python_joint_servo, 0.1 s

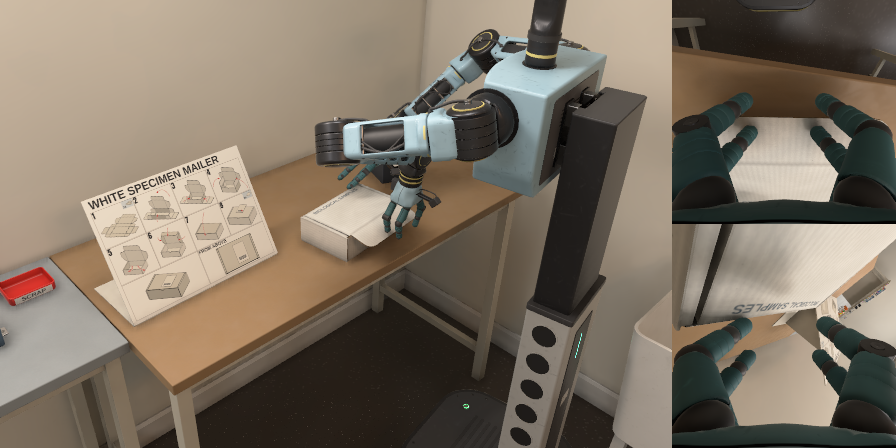R joints 85 28 -131 79 29 18 4, 545 -14 118, 27 79 -55, -59 59 55, 58, tips 18 -37 131, 19 38 131, -19 38 131, -19 -38 131. L joints 77 23 -114 115 58 -71 11, 329 36 78, 11 0 -99, 2 100 0, 57, tips 19 36 131, 19 -37 131, -19 -36 131, -19 36 131. Torso joints 848. Base. Camera -428 1284 991, 52 -67 -53, -78 -62 1
right.servo_j([1.489, 0.481, -2.285, 1.374, 0.507, 0.322, 0.075])
right.gripper.move(0.058)
right.move_thumb(0.018, -0.037, 0.131)
right.move_index(0.019, 0.038, 0.131)
right.move_middle(-0.019, 0.038, 0.131)
right.move_ring(-0.019, -0.038, 0.131)
left.servo_j([1.338, 0.395, -1.994, 2.006, 1.017, -1.236, 0.187])
left.gripper.move(0.057)
left.move_thumb(0.019, 0.036, 0.131)
left.move_index(0.019, -0.037, 0.131)
left.move_middle(-0.019, -0.036, 0.131)
left.move_ring(-0.019, 0.036, 0.131)
torso.move(0.848)
base.move(0.000, 0.000, 0.000)

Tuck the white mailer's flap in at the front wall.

right.servo_j([1.483, 0.476, -2.287, 1.365, 0.510, 0.331, 0.082])
right.gripper.move(0.063)
right.move_thumb(0.020, -0.041, 0.131)
right.move_index(0.019, 0.037, 0.131)
right.move_ring(-0.019, -0.037, 0.131)
left.servo_j([1.280, 0.372, -2.029, 1.941, 0.963, -1.193, 0.188])
left.move_index(0.019, -0.036, 0.131)
